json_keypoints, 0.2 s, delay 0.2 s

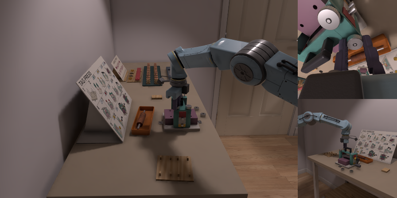R 764 29 120, 0 1 -100, -44 90 1, 24. Base. Camera 127 605 529, 76 -51 -41, -57 -82 -3
{"arm": {"points": [764.7, 27.9, 240.5, 774.0, 9.4, 120.2, 754.5, 48.8, 120.7]}, "base": [0.0, 0.0, 0.000]}

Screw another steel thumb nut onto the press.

{"arm": {"points": [760.5, 26.1, 238.4, 760.3, 17.0, 118.4, 758.6, 36.9, 118.5]}}
